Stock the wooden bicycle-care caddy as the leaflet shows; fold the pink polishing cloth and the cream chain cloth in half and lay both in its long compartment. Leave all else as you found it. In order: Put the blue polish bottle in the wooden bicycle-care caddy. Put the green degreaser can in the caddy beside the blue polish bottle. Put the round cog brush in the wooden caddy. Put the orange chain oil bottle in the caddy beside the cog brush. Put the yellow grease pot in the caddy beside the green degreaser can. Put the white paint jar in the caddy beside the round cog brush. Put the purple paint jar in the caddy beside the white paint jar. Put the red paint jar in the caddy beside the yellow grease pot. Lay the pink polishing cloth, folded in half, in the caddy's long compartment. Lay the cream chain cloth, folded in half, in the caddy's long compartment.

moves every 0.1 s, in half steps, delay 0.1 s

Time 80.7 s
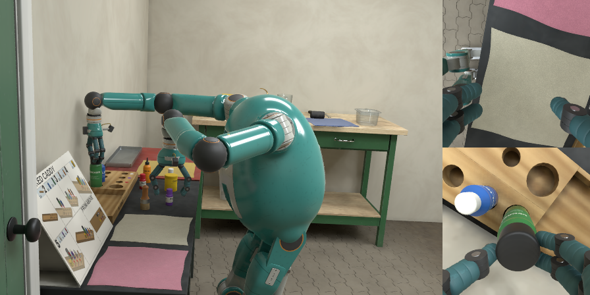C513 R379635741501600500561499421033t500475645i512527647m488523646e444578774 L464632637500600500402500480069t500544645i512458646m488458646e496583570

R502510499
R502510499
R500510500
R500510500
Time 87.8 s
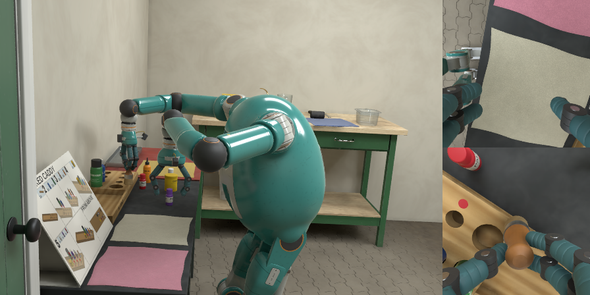C513 R412640737501600499561499421013t500485645i512517647m488512646e456580797 L464632637499600500402500480069t500544645i512458646m488458646e496584570

R443498589t500511496i500487496e515486517
R443496589i500487495
R443498589500500500500
R441498590m500495498
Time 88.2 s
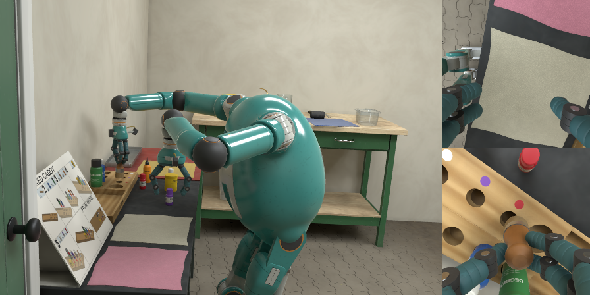C513 R400639757500600499561499421013t500485645i512517647m488512646e459578801 L464632637499600500402499480069t500544645i512458646m488458646e496583570

R441498590t500512495m500494498
R443496589t500513495i500486495
R442496587500500500500t500515494i500485494m500493497
R445498581
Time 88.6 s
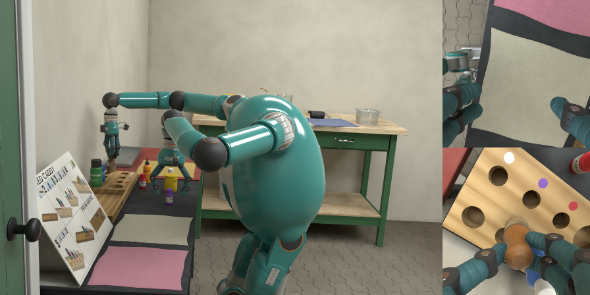C513 R387638777501600499561498421013t500485645i512517647m488512646e458579799 L464632637500600500402500480069t500544645i512458646m488458646e496583570

R461510557
R479518531501500502500
R491516512
hold
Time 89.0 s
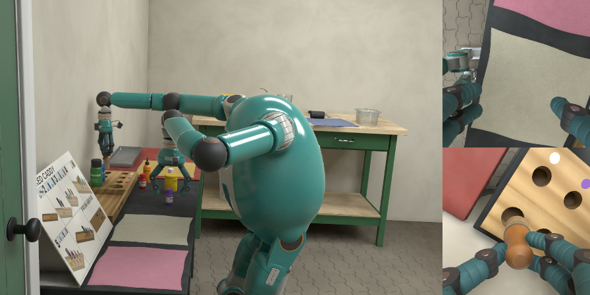C513 R379640790501600498561498421012t500485645i512517647m488512645e452580791 L464632637500600500402500480069t500544645i512458646m488458646e496583570

R500500500
hold
R500500500
R501504502502500499500
